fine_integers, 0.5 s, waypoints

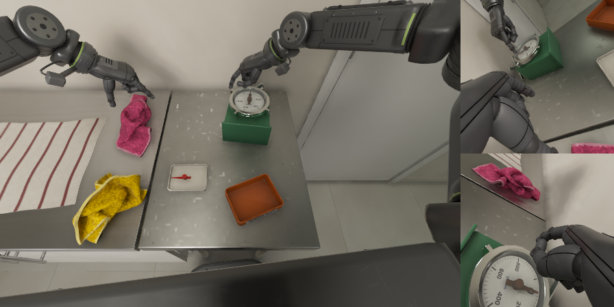R 596 -116 148, 0 0 -100, 50 86 0, 0, tips 28 66 79, 24 92 102, 4 34 54, -8 32 49, -19 31 46. L 554 200 177, 0 0 -100, -19 98 0, 60, tips 13 10 103, 13 -89 104, 5 -36 63, -8 -34 56, -18 -33 50. Base. Head -6 57. Camera 124 -7 547, 54 -6 -84, -11 -99 0
59633,-11555,14817,-8182,-30322,-58,0,2783,6572,7894,2423,9237,10178,443,3379,5385,-843,3162,4949,-1867,3134,4607,55358,20017,17696,-2975,31241,-63,6010,1281,1035,10297,1290,-8855,10400,475,-3614,6310,-844,-3376,5569,-1807,-3255,5048,0,0,0,-1115,9976

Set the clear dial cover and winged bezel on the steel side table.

59456,-11595,14735,-8179,-30320,-71,0,2754,6508,7945,2451,9286,10145,443,3358,5432,-850,3099,4949,-1853,3136,4597,55316,19895,17672,-2966,31234,-26,5977,1282,1044,10294,1319,-8796,10390,476,-3613,6300,-849,-3406,5551,-1790,-3253,5041,67,-16,2,-1110,9972
